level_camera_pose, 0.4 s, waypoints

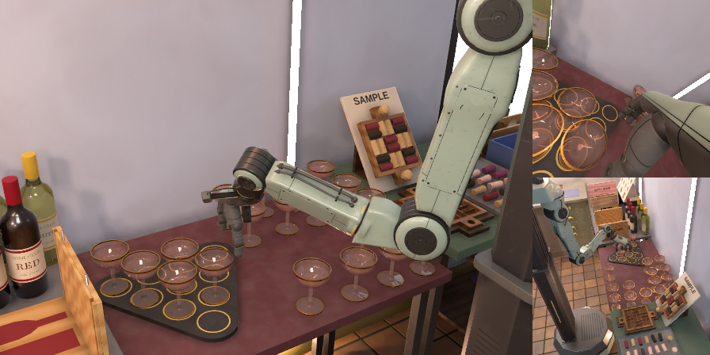R -66 740 1166, 0 100 0, -27 0 96, 95, tips 19 -1 149, 31 113 150, 8 113 150, -13 48 77. Base. Camera 1638, 1 45 89, 100 -2 0
R484685542500600500473500596095t500500500i500500500m500500500r500500500 B500500500

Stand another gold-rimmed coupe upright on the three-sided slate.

R518685565500600500458500591095r500500503
